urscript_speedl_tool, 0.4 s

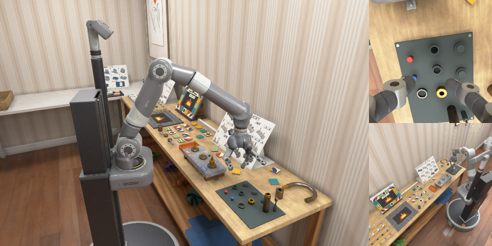R 247 662 1041, -1 100 0, 97 1 25, 40, tips 0 -33 176, 30 125 157, 0 30 178, -30 124 157. Base. Camera 822, -1 39 92, 100 1 0

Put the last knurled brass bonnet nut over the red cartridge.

speedl(in_tool([-0.135, 0.043, 0.091, -0.03, 0.03, -1.70]), a=5)
rq_move(187)
set_thumb([0.000, 0.000, 0.000])
set_index([0.000, 0.000, 0.000])
set_middle([0.000, 0.000, 0.000])
set_ring([0.000, 0.000, -0.003])
set_base([0.000, 0.000, 0.000])
